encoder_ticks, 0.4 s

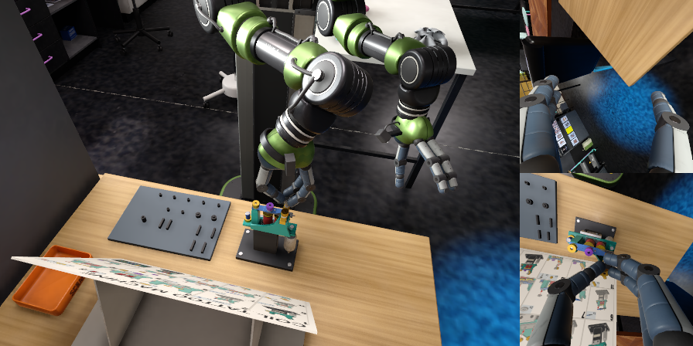R joints -43 38 58 -35 -109 -72, 545 134 1053, -1 6 -100, -30 95 6, 0, tips 0 -10 144, 12 5 145, -12 9 146. L joints 29 -16 118 0 -97 0, 413 404 1008, 61 33 -72, -63 -34 -69, 126, tips 0 75 145, 12 -74 147, -12 -74 147. Torso joints 816. Base. Camera 952 165 1533, -68 -13 -72, -20 98 1
1563,2476,2710,1647,808,1224,0,0,-10,144,12,5,145,-12,9,146,2376,1861,3390,2047,940,2045,126,0,75,145,12,-74,147,-12,-74,147,816,0,0,2048

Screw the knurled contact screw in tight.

1560,2461,2739,1629,841,1146,8,0,-14,145,12,9,145,-12,13,146,2375,1861,3390,2047,940,2046,126,0,75,145,12,-74,147,-12,-74,147,816,0,0,2048
